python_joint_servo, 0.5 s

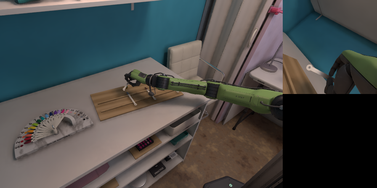R joints 17 64 76 -39 52, 561 -709 88, 41 -56 -72, 58 -44 68, 0, tips 17 35 107, 19 55 108, 6 43 70, -10 41 62. Torso joints 554. Base. Camera 751 69 659, -26 -73 -64, -95 30 4
arm.servo_j([0.290, 1.119, 1.326, -0.676, 0.913])
arm.gripper.move(0.000)
arm.move_thumb(0.017, 0.035, 0.107)
arm.move_index(0.019, 0.055, 0.108)
arm.move_middle(0.006, 0.043, 0.070)
arm.move_ring(-0.010, 0.041, 0.062)
torso.move(0.554)
base.move(0.000, 0.000, 0.000)

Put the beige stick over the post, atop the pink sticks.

arm.servo_j([0.836, 0.832, 1.094, -1.075, 0.438])
arm.move_thumb(0.017, 0.036, 0.106)
arm.move_index(0.019, 0.053, 0.107)
arm.move_middle(0.006, 0.043, 0.071)
